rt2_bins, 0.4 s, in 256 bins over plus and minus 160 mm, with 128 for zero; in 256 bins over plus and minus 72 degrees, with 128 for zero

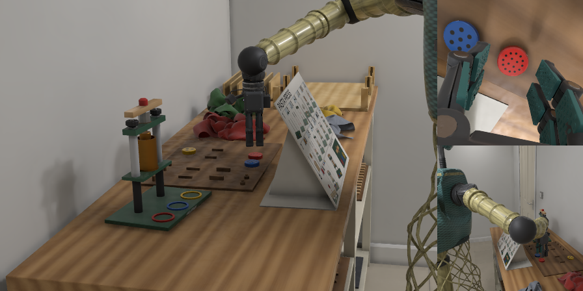R 378 -582 72, 0 0 -100, -47 -88 0, 56. Base. Camera 1359 1244 643, -41 -87 -27, -90 44 -4

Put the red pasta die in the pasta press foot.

0 127 128 122 128 128 128 128 128 128 128
